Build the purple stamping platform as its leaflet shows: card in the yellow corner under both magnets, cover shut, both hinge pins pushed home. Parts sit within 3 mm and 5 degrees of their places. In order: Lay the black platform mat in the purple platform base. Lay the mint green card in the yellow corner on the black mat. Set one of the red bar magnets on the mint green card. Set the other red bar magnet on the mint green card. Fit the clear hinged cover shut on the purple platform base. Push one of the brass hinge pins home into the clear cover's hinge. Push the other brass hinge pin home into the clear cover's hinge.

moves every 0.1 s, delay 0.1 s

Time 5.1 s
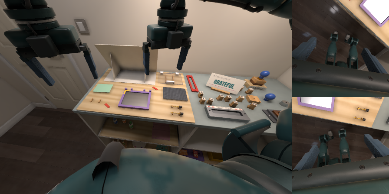C545 R513544325499600500596501529110e586502310 L445542310500600501596500529110e390498258

hold
B501499495
B503497484
B507494467
B510491452
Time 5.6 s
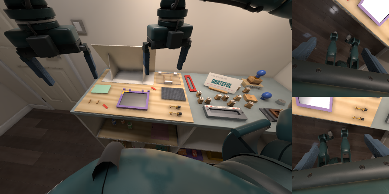C545 R513544325499600500596500529110e586502311 L445542310500600501596499529110e391498259

B512489440
B513487432
B514487428
B514487429
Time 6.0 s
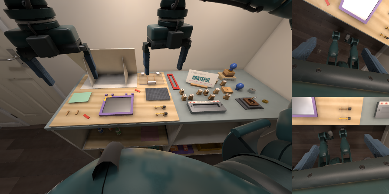C545 R513544325499600500596501529110e586502310 L445542310500600501596500529110e390498258

B513488435
B511489445
B508492458
B505495473
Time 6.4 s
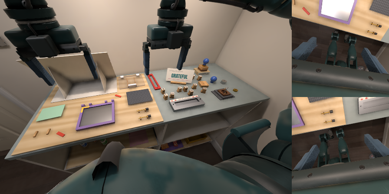C546 R513544325499600500596501529110e586502310 L445542310500600500596500529110e390498258

hold
hold
hold
hold
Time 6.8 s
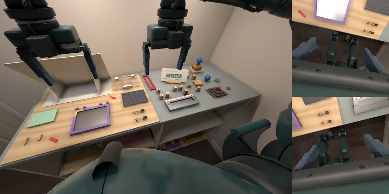C545 R513544325499600500596501529110e586502310 L445542310500600501596500529110e391498258

hold
L493498509499488499460
L486497517499475497460
L481496524498467496460
